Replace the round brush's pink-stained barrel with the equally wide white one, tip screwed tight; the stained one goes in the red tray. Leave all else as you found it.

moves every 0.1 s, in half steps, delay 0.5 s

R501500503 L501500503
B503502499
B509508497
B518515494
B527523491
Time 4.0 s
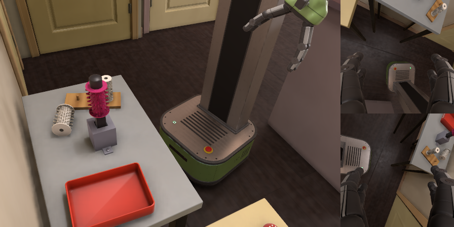C543 R487580501508589454441468426126t518426647i518574647m482574647r482426647e537560571 L568586412456590498434469569126t518574647i518426647m482426647r482574647e591561484

L499506487 B536530488
B543536486
R499500490 B548539484
B551541483
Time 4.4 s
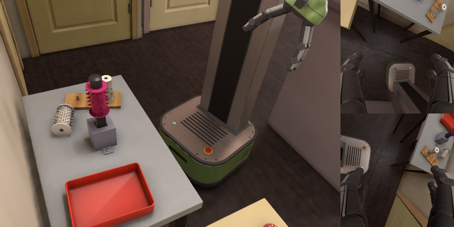C543 R487580499508588454440467427126t518426647i518574647m482574647r482426647e537560567 L567585410456590498435470569126t518574647i518426647m482426647r482574647e590561479

R499500502 B552542482
B551542482
B549541483
L501498503 B545538485
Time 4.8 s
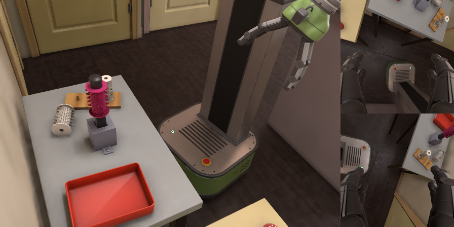C543 R483580482506589454438467429126t518426647i518574647m482574647r482426647e535560552 L560586390456590500437469571126t518574647i518426647m482426647r482574647e586561463

B540533487
B533527489
B525521491
B515513494
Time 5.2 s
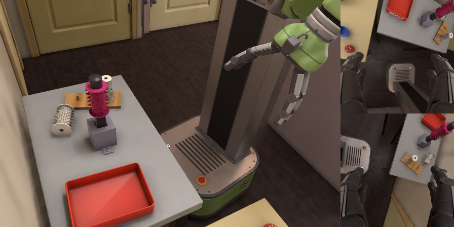C543 R475580458504589454434468432126t518426647i518574647m482574647r482426647e532560527 L547586362456590502441469574126t518574647i518426647m482426647r482574647e578561435

hold
hold
hold
hold
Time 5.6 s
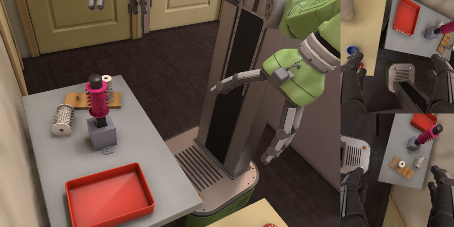C543 R469580441502589454431468435126t518426647i518574647m482574647r482426647e528560506 L538586342456590504444469576126t518574647i518426647m482426647r482574647e571561412

hold
hold
R497502493501502498500t500505500i500495500m500495500r500505500 L491502499496510500500t500494500i500506500m500506500r500494500
R496502495499504497500t500511500i500489500m500489500r500511500 L482500505489522498500t500489500i500511500m500511500r500489500
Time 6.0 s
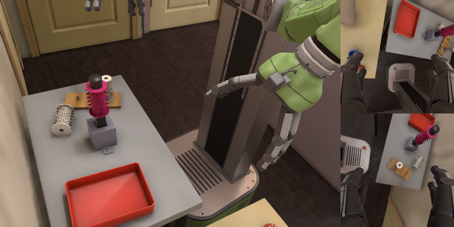C543 R469580440502589454431467435126t518426647i518574647m482574647r482426647e528560502 L537585341456590504444469577126t518574647i518426647m482426647r482574647e569561408

R491502492498506496500t500511500i500489500m500489500r500511500 L465498513481538497500t500489500i500512500m500512500r500488500
R486504489496508495500t500509499i500489499m500489499r500511499 L450496518474552495500t500491500i500511500m500511500r500489500
R481506481495510492500t500507500i500489500m500489500r500511500 L435498520468572494500t500494500i500511500m500511500r500489500
R477508476495512490500t500505500i500489500m500489500r500511500 L426498519464588493500t500495500i500511500m500511500r500489500
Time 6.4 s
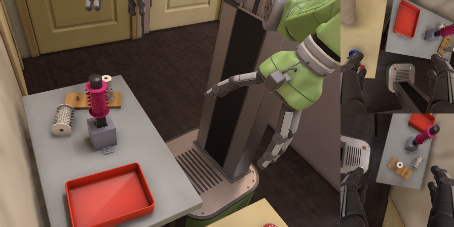C543 R468580439502589454431468435126t518426647i518573647m482573647r482426647e527560502 L536586340456590504445469577126t518574647i518426647m482426647r482574647e569561407

R475508472495512490500t500506500i500488500m500488500r500512500 L422500519461598494500t500495500i500511500m500511500r500489500
R475508472495514490500t500507500i500489500m500489500r500511500 L422500519460602496500t500493500i500511500m500511500r500489500
R477508473495514490500t500508500i500489500m500489500r500511500 L423500520461606494500t500492500i500511500m500511500r500489500
R478508474495514490500t500508500i500495500m500495500r500505500 L425498521463608495500t500491500i500512500m500512500r500488500
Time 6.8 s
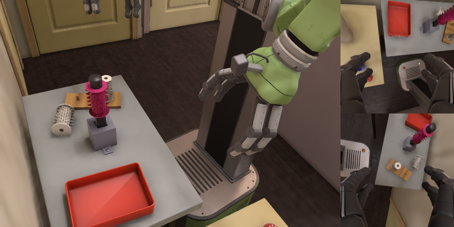C543 R466581436503588452427469439103t518440647i518559647m482559647r482441647e525560500 L528586342460592504472484594103t518560647i518441647m482441647r482559647e568561408

R478508474494512491500t500509500i500495500m500495500r500505500 L427498522466608494500t500491500i500512500m500512500r500488500
R476508475494512491500t500509500i500496500m500496500r500504500 L428498523468608494500t500491500i500512500m500512500r500488500
R476508475495514490500t500504500i500499500m500499500r500501500 L435498523470610495500t500492500i500505500m500505500r500495500
R478508474495514490500t500502500i500491499m500491499r500509499 L444498524473610494500t500490500i500505500m500505500r500495500
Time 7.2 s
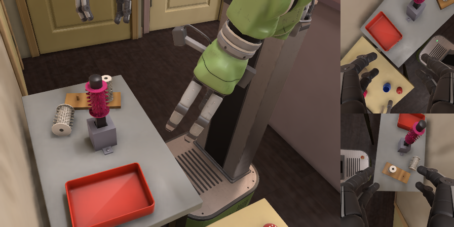C543 R461583430505586449419474448082t518448647i518545647m482545647r482455647e519561497 L511586346468595503542511590082t518553647i518454647m482454647r482546647e565560405

R478508474494514491500t500502500i500498500m500498500r500502500 L460500525474610495500t500488500
R478506474494514491500t500504500i500496500m500496500r500504500 L471498527475610498500t500498499i500506499m500506499r500494499
R478506474495512490500t500503500i500502500m500502500r500498500 L479500529478612498500t500494498i500513497m500513497r500487497
R478506474495512490500 L481500530478612498500t500498500i500502500m500502500r500498500
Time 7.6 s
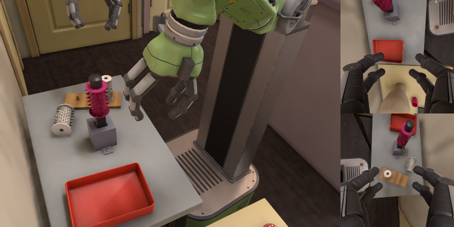C543 R456585424507584446413479456065t518459647i518539647m482539647r482461647e514562494 L495586350476597502593523528057t518541647i518468647m482468647r482532647e559556401

R478508474494514491500 L482500529481612497500t500492499i500506499m500506499r500494499
R478508474494514491500 L480500528482612495500t500499501i500494501m500494501r500506501
R478508474495512490500 L480500528482612495500
R478506474497512491500e487498491 L480500528483612496500e487496501
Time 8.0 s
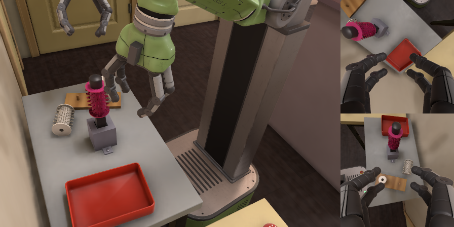C543 R450587417508581442407485467057t518462647i518535647m482535647r482465647e508562491 L486586356481598501578516439041t518532646i518475646m482475646r482525646e555551401

R480506475497514491500e480508487 L482500529485614497500e486500500
R480506475497514491500e488508492 L482498529485614497500e483498501
R481506478495510492500e481504488 L479498529486614496500e483490501
R483504482494508494500e485500490 L479498529489612495500e481488500
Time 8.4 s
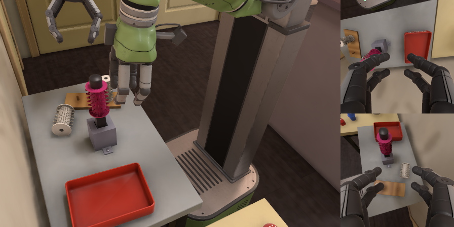C543 R446589412508578438404491475059t518462647i518537646m482537646r482463646e505563489 L483587361485599501518504402035t518527646i518476646m482476646r482524646e553548401

R489504488496508495500e490502494 L482502529491614496500e481492500
R494502494e495500497 L480500528491614496500e480492501
R499500497e497500498 L482500529492614495500e480492501
Re498502499 L482500529493614496500e478488500
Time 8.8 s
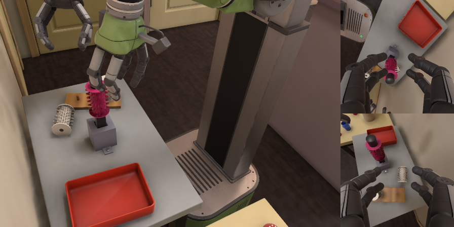C543 R440591406508576435401498485059t518462647i518537646m482537646r482463646e499563485 L477587367490599501432493427040t518528647i518473646m482473646r482527646e549546402

L482500529495614497500e479492503
L480500528496612495500e477490502
L482500524498606496500e477492502
L486500522499598497500e480494501
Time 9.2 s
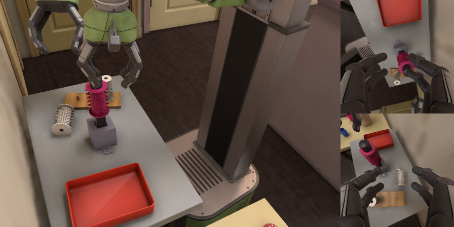C543 R438591404508574434401500488059t518462647i518537646m482537646r482463646e498563484 L473587373494600501400494502040t518528647i518473646m482472646r482527646e545544402

Re498502499 L492500516499576497500e489492502
L495498508498550499500
L500498504500524500500
hold
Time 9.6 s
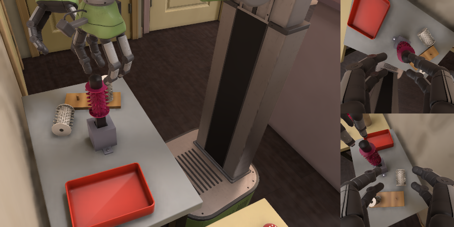C543 R438591404508574434401500489059t518462647i518537646m482537646r482463646e498563484 L469588379499600500432499574040t518528647i518473646m482472646r482527646e541542403

hold
L502500501500500500500
hold
hold
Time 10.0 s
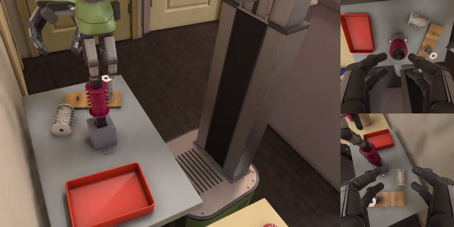C543 R439591404508574434401500488059t518462647i518537646m482537646r482463646e498563484 L467588381500600500466500594040t518528647i518473646m482472646r482527646e539541403

R503498502 L503498502
R505496503
hold
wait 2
L506506502
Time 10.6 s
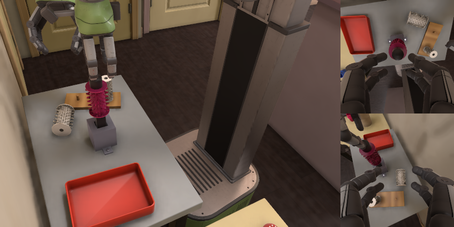C543 R438591404508574434401500488059t518462647i518537646m482537646r482463646e498563484 L467588381501600500467500594040t518528647i518473646m482472646r482527646e539541403

L508516503499500502500
L508528503
L508532503
L505528503
L503520502t500497500i500502500m500502500r500498500
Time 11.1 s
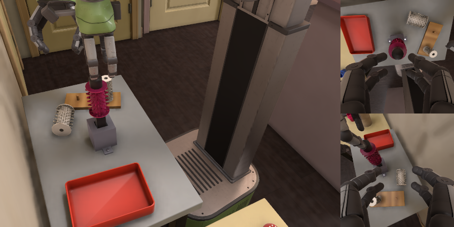C543 R439591404508574434401500488059t518462647i518537646m482537646r482463646e498563485 L467588381501600500467500594040t518528647i518473646m482472646r482527646e539541403

L500510500t500491500i500508500m500508500r500492500
Lt500488500i500511500m500511500r500489500
Lt500490500i500511500m500511500r500489500
Lt500493497i500509497m500509497r500491497
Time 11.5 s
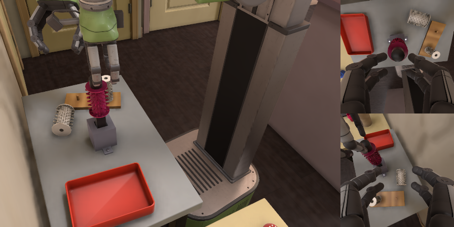C543 R439591404508574434401500488059t518462647i518537646m482537646r482463646e498563485 L468593382500600500467500594040t518528647i518473646m482472646r482527646e541544404

Lt500484492i500525489m500521490r500479490
Lt500474485i500538478m500531481r500469481
Lt500472486i500538478m500527484r500473484
L502498501500498500500t500471485i500541477m500524486r500476486
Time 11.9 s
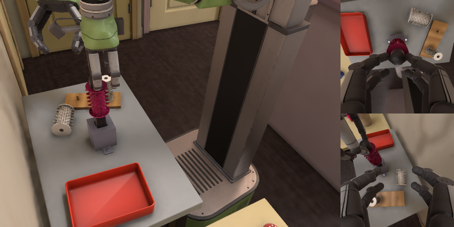C543 R439591404508574434401500488059t518462647i518537646m482537646r482463646e498563485 L468596382500600500467500594025t518520647i518479647m482480646r482520646e541545404

L502498504500482500500
L501498506500464500500t500471486
L497498508500444500500
L494498510500426500500
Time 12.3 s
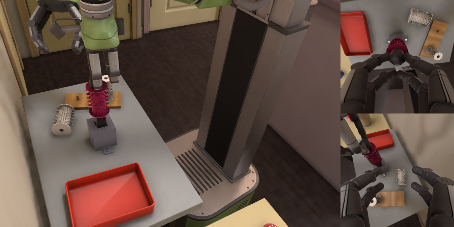C543 R439591404508574434401500488059t518462647i518537646m482537646r482463646e498563485 L468596382500600500467500594022t518518646i518480646m482495640r482505640e541545404

L491498511499404502500
L489498510499386502500
L486498507500378500500
L483498504500376500500
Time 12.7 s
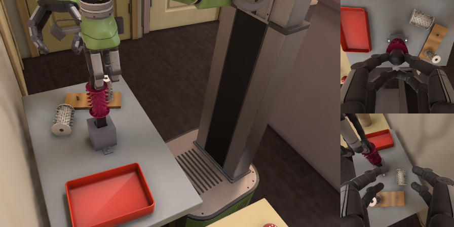C543 R439591404508574434401500488059t518462647i518537646m482537646r482463646e498563485 L468596382500600500455500589022t518518646i518480646m482495641r482505641e541546404

L484498499500376500500
L484498495500376500500
L487498491500376500500
L489498488499376502500
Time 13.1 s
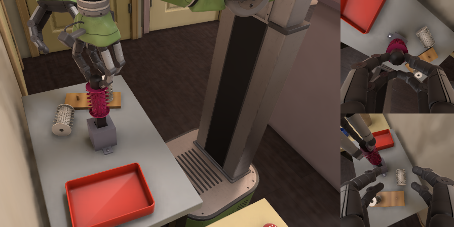C543 R439591404508574434401500489059t518462647i518537646m482537646r482463646e498563485 L466596384500600500410500543022t518518646i518480646m482495641r482505641e539549404

L493498486499378502500
L495498485500378500500
L499498483500376500500e488506490
L505498482500376500500e494498491
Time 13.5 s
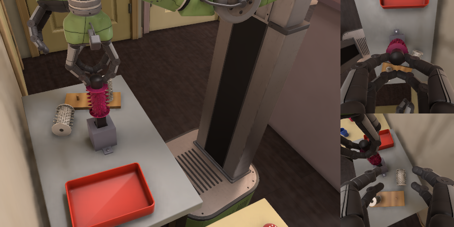C543 R439591404508574434401500489059t518462647i518537646m482537646r482463646e498563485 L462596384500600500410500456022t518518646i518480646m482495641r482505641e534553403

L509496482500376500500e498498492
L512498484500376500500e502500494
Re498502499 L515498488500378500500e508498495
L518496490500378500500e509498497
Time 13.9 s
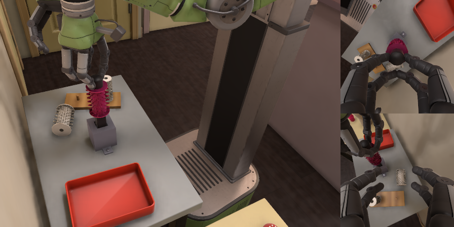C543 R439591404508574434401500489059t518462647i518537646m482537646r482463646e498563485 L460596381500600500479500402022t518518646i518480646m482495641r482505641e531556402

Re498502499 L520498494500376500500e512498500
L520498499500376500500
L519498503500376500500
L520498506500376500500
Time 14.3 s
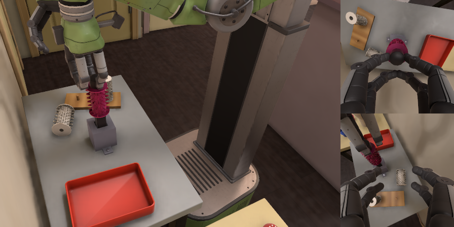C543 R439591404508574434401500489059t518462647i518537646m482537646r482463646e498563485 L461596378500600500564500423022t518518646i518480646m482495641r482505641e531556400

L518498509500378500500
L516498512501378498500
L511498516501376498500
L508498517500384500500
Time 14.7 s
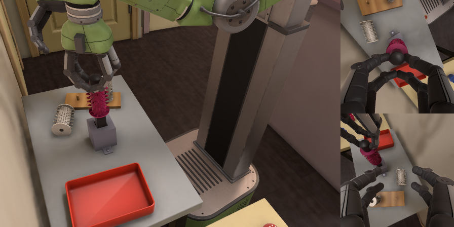C543 R439591404508574434401500489059t518462647i518537646m482537646r482463646e498564485 L464596376500600500600500502022t518518646i518480646m482495641r482505641e534557400

L507498512500426500500
L504498505500472500500
hold
hold
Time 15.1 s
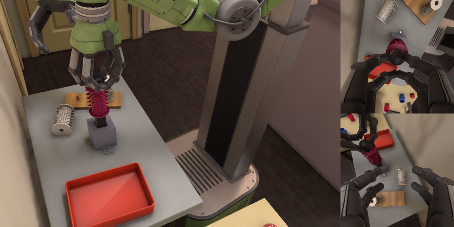C543 R439591404508574434401500488059t518462647i518537646m482537646r482463646e498564485 L468596378500600500561500579022t518518646i518480646m482495641r482505641e536561401

Lt500478490i500533484m500518490r500482490
Lt500492497i500512496m500507497r500493497
Lt500501500i500499500m500499500r500501500
Lt500501500i500499500
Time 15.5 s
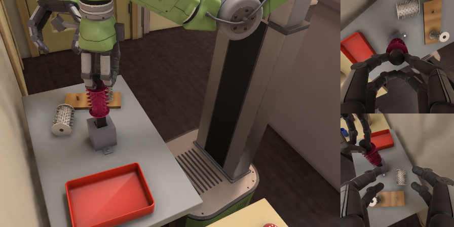C543 R439591404508574434401500488059t518462647i518537646m482537646r482463646e498564485 L469596380500600500510500599022t518518646i518480646m482495641r482505641e537561402

Lt500501500i500499500m500499500r500501500
Lt500502500i500499500m500498500r500502500
Lt500505500i500496500m500493501r500507501
Lt500505500i500495500m500488503r500512503
Lt500502500i500497500m500487504r500513504
Li500501500m500490503r500510503
L503498499500508500500i500502500m500494502r500507502
L500498493500550500500m500496501
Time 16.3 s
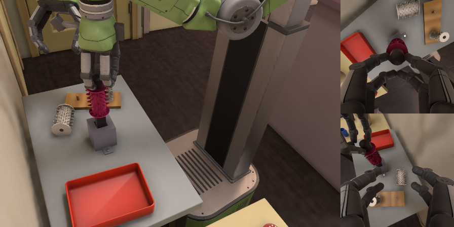C543 R439591404508574434401500488059t518462647i518537646m482537646r482463646e498564485 L469596380500600500510500599028t518522647i518477647m482492642r482508642e537561402

L497498486500594500500
L494498484500618500500
L490500486500624500500
L487500491500624500500
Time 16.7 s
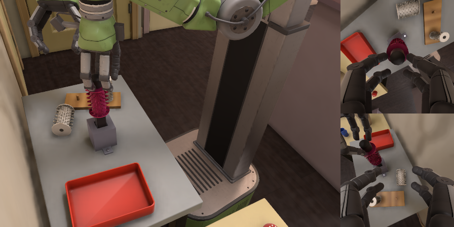C543 R439591404508574434401500488059t518462647i518537646m482537646r482463646e498564485 L469596380500600500511500599035t518525647i518474647m482479646r482521646e537561402

L484498495500622500500
L485498497500622500500
L484498502502624501500
L484498506502624501500
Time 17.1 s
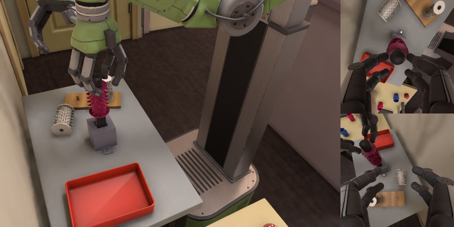C543 R439591404508574434401500488059t518462647i518537646m482537646r482463646e498564485 L467595377500600500571500571033t518525647i518475647m482476646r482524646e536558401

L485498509499622502500
L489498514499622502500
L492498516500624500500
L496498517500624500500
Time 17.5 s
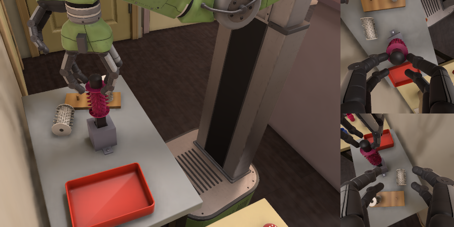C543 R439591404508574434401500489059t518462647i518537646m482537646r482463646e498564485 L464596376501600500599499488033t518525647i518475647m482476646r482524646e534554400

L500498519500622500500
L504500519500622500500
L507498519500624500500
L511500516502624501500
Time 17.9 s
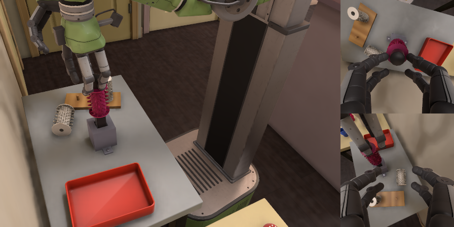C543 R439591404508574434401500488059t518462647i518537646m482537646r482463646e498564485 L460596378501600500553500415033t518525647i518475647m482476646r482524646e532550401

L515498514502622501500
L519498512500622500500
L519498507500624500500
L521500504500624500500
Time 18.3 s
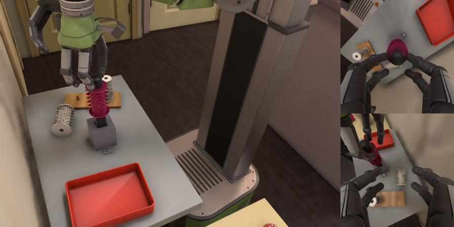C543 R439591404508574434401500488059t518462647i518537646m482537646r482463646e498564485 L460596382501600499466500406033t518525647i518475647m482476646r482524646e533547402

L522500500500624500500e518498502
L520498494500622500500e514508500
L518498490500622500500e511510498
L515498488500624500500e507506497
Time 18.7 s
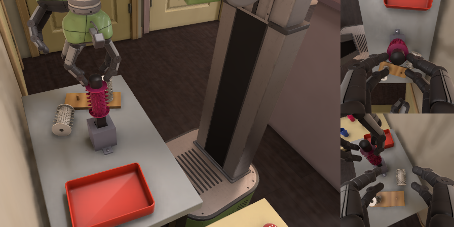C543 R439591404508574434401500488059t518462647i518537646m482537646r482463646e498564485 L463595385500600500405500468033t518525647i518475647m482476646r482524646e536544404

L513500487500616500500t500497500i500503500m500502500r500498500e505504496
Re498494499 L508498491500574500500t500495500i500505500m500505500r500495500
L504498498500528500500t500495500i500505500
R502500501 Lt500495500i500505500m500505500r500495500
